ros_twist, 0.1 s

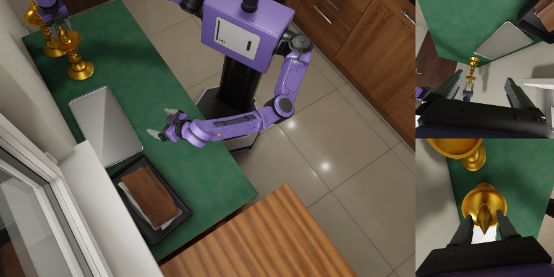R 471 -625 264, 0 1 -100, -94 34 0, 52. L 610 -63 259, -8 -81 -58, 100 -9 -1, 93. Base. Camera 1030 296 1335, -38 -15 -91, -49 87 7

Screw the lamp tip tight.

right_twist: {linear: {x: 0.006, y: -0.002, z: 0.000}, angular: {x: 0.00, y: -0.01, z: 2.08}}
right_gripper: {position: 0.052}
left_twist: {linear: {x: 0.000, y: 0.000, z: 0.000}, angular: {x: 0.00, y: 0.00, z: 0.00}}
left_gripper: {position: 0.093}
cmd_vel: {linear: {x: 0.000, y: 0.000}, angular: {z: 0.00}}
